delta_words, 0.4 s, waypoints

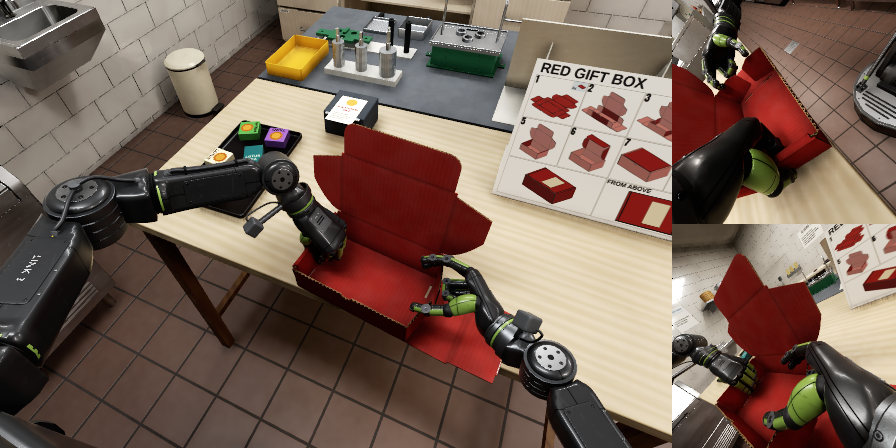R 120 607 357, -90 28 33, 33 -5 94, 76, tips 15 2 124, 23 92 125, 6 92 125, -10 40 66, -22 39 59. L -69 677 468, -11 98 14, -85 -17 50, 5, tips 16 -28 124, 21 -48 125, 4 -48 124, -12 -50 121, -27 -48 109. Base. Camera 1549, -4 77 64, 100 5 0

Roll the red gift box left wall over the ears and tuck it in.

R left 2 down 1 tipaway 0 close 6t500507500i500493500m500493500r499500500l500499499 L left 2 down 6 tipaway 0 close 5t502484496i499507498m500504498r500500500l499500500 B500500500
